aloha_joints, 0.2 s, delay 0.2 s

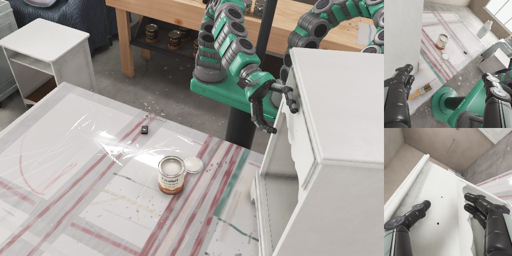R joints -10 9 -11 15 89 11 78, 737 284 600, 59 78 -20, 29 -44 -85, 64, tips 0 -42 145, 12 39 147, -12 39 147. L joints 44 -3 25 28 3 27 26, 360 300 425, 41 -67 -62, -61 -71 36, 126, tips 0 75 145, 12 -74 147, -12 -74 147. Camera 1420 360 1192, -64 -31 -71, -48 88 5
[0.774, -0.056, 0.431, 0.496, 0.058, 0.478, 0.448, 1.00, 0.000, 0.075, 0.145, 0.012, -0.074, 0.147, -0.012, -0.074, 0.147, -0.174, 0.160, -0.196, 0.264, 1.548, 0.197, 1.363, 0.51, 0.000, -0.042, 0.145, 0.012, 0.039, 0.147, -0.012, 0.039, 0.147]

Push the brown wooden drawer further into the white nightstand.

[0.773, -0.056, 0.431, 0.496, 0.058, 0.478, 0.448, 1.00, 0.000, 0.075, 0.145, 0.012, -0.074, 0.147, -0.012, -0.074, 0.147, -0.162, 0.140, -0.142, 0.296, 1.564, 0.223, 1.223, 0.79, 0.000, -0.060, 0.145, 0.012, 0.054, 0.147, -0.012, 0.055, 0.147]
